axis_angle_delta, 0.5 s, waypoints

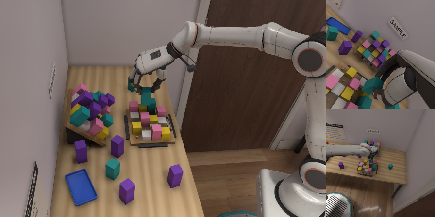R 683 -268 180, 9 -14 -99, 93 38 3, 30, tips 21 40 176, 34 91 178, 9 92 178, -14 60 80, -31 60 72. Base. Camera 511 641 892, 8 -75 -66, -97 -20 12

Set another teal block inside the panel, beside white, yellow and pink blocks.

position: 0.0 0.2 -4.2; rotation: 0.52 -0.86 -0.01 1.0; gripper: 1.5; thumb: 0.3 3.2 -1.1; index: -0.2 -1.5 -0.5; middle: -0.1 -1.5 -0.6; ring: 0.0 0.0 0.0; little: 0.1 0.0 0.0
base: 0.0 0.0 0.0
